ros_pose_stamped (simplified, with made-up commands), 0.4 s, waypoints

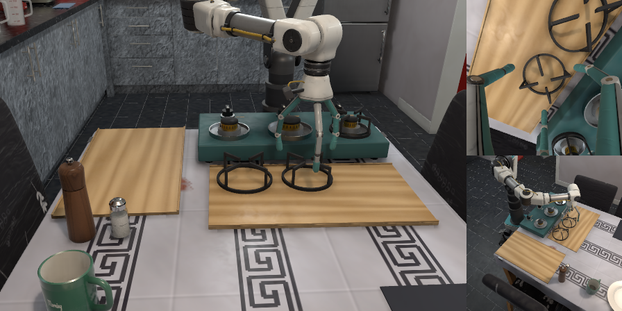R 664 -213 81, 0 0 -100, -96 26 0, 143, tips 0 -78 199, 67 39 199, -67 39 199. Base. Camera 1538 -694 549, -86 28 -44, 30 95 1
pose: {position: {x: 0.6640, y: -0.2128, z: 0.0812}, orientation: {x: -0.606, y: 0.795, z: 0.001, w: 0.000}}
gripper: {position: 0.1426}
thumb: {thumb_x: 0.0000, thumb_y: -0.0779, thumb_z: 0.1992}
index: {index_x: 0.0672, index_y: 0.0392, index_z: 0.1994}
middle: {middle_x: -0.0670, middle_y: 0.0387, middle_z: 0.1992}
base: {forward: 0.0000, left: 0.0000, turn_left: 0.000}

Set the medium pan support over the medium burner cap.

pose: {position: {x: 0.6644, y: -0.2124, z: 0.0169}, orientation: {x: -0.606, y: 0.795, z: 0.001, w: 0.000}}
gripper: {position: 0.1427}
thumb: {thumb_x: 0.0000, thumb_y: -0.0781, thumb_z: 0.1991}
index: {index_x: 0.0676, index_y: 0.0395, index_z: 0.1993}
middle: {middle_x: -0.0670, middle_y: 0.0393, middle_z: 0.1991}
base: {forward: 0.0000, left: -0.0001, turn_left: 0.000}
